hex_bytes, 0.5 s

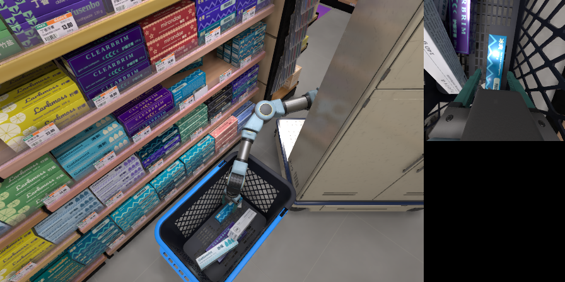R 76 1279 505, -10 99 -11, -73 0 68, 60. Camera 1402, -1 81 59, 100 1 0

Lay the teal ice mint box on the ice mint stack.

802806807800800801407
